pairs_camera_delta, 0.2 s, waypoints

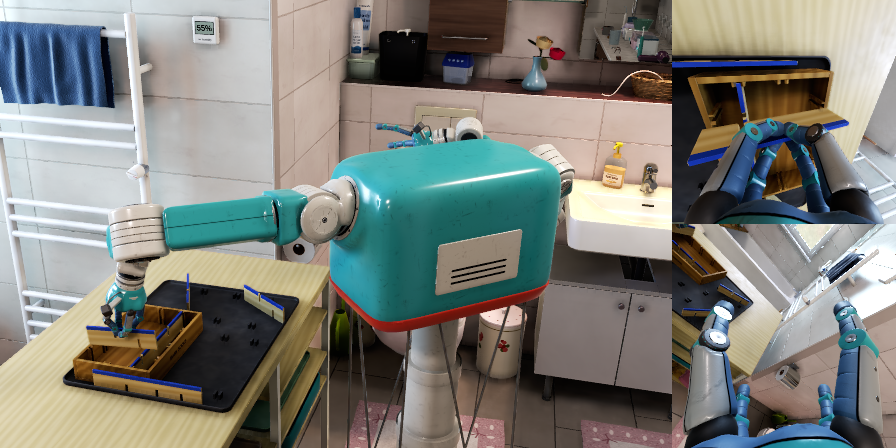R 133 -183 1895, -93 19 30, 21 -38 90, 126, tips 0 -73 123, 72 0 123, 0 72 123, -72 0 123. L -474 234 1614, -27 86 44, -83 2 -55, 3, tips 0 7 123, 7 0 122, 0 -10 123, -10 0 123. Base. Camera 1754, 1 -92 -38

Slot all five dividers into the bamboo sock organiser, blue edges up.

R: position x=+0 y=+0 z=+0 | L: position x=+0 y=+9 z=+3 rotation rx=+0.5 ry=+0.2 rz=-0.3 grip=-3 thumb thumb_x=+0 thumb_y=-25 thumb_z=-20 index index_x=-31 index_y=+0 index_z=-27 middle middle_x=+0 middle_y=+33 middle_z=-29 ring ring_x=+33 ring_y=+0 ring_z=-28
